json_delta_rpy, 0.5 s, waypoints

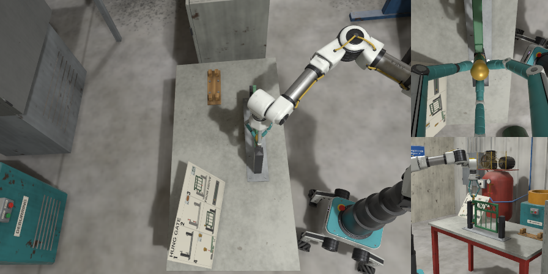R 615 -35 322, 0 0 -100, -98 19 0, 26, tips 0 -19 199, 17 10 199, -16 10 199. Base. Camera 480 508 1554, 26 -35 -90, -92 -37 -13

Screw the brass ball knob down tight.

{"arm": {"position": {"x": -0.8, "y": 0.6, "z": 1.6}, "rotation": {"roll": 0.1, "pitch": -0.1, "yaw": -70.1}, "grip": 0.06, "thumb": {"thumb_x": 0.0, "thumb_y": 19.1, "thumb_z": -6.0}, "index": {"index_x": -24.2, "index_y": -13.8, "index_z": -9.0}, "middle": {"middle_x": 20.8, "middle_y": -14.1, "middle_z": -9.0}}, "base": {"forward": 0.0, "left": 0.2, "turn_left": 0.0}}
